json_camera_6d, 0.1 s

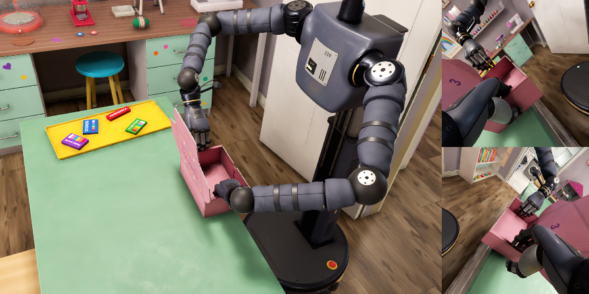R -72 -14 1418, -10 78 62, 40 60 -69, 35, tips 15 22 124, 21 72 125, 4 72 125, -13 72 121, -28 74 109. L 30 178 1296, -11 62 78, 21 78 -59, 3, tips 16 -37 124, 22 -57 125, 3 -54 125, -13 -52 122, -27 -53 110. Base. Camera 1853, 7 -76 -64
{"right": {"position": [-0.072, -0.014, 1.418], "rotation": [0.910, -0.186, 0.372, 0.404, 0.602, -0.688], "gripper": 0.035, "thumb": [0.015, 0.022, 0.124], "index": [0.021, 0.072, 0.125], "middle": [0.004, 0.072, 0.125], "ring": [-0.013, 0.072, 0.121], "little": [-0.028, 0.074, 0.109]}, "left": {"position": [0.030, 0.178, 1.296], "rotation": [0.970, -0.098, 0.221, 0.213, 0.779, -0.589], "gripper": 0.003, "thumb": [0.016, -0.037, 0.124], "index": [0.022, -0.057, 0.125], "middle": [0.003, -0.054, 0.125], "ring": [-0.013, -0.052, 0.122], "little": [-0.027, -0.053, 0.110]}, "base": [0.000, 0.000, 0.000]}

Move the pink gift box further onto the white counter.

{"right": {"position": [-0.073, -0.015, 1.418], "rotation": [0.912, -0.187, 0.365, 0.399, 0.613, -0.682], "gripper": 0.068, "thumb": [0.015, 0.004, 0.124], "index": [0.021, 0.089, 0.125], "middle": [0.003, 0.101, 0.126], "ring": [-0.013, 0.088, 0.122], "little": [-0.028, 0.090, 0.108]}, "left": {"position": [0.029, 0.178, 1.296], "rotation": [0.970, -0.099, 0.221, 0.214, 0.781, -0.587], "gripper": 0.000, "thumb": [0.021, -0.076, 0.102], "index": [0.020, -0.036, 0.115], "middle": [0.005, -0.042, 0.119], "ring": [-0.012, -0.046, 0.119], "little": [-0.027, -0.053, 0.110]}, "base": [0.000, 0.000, 0.000]}
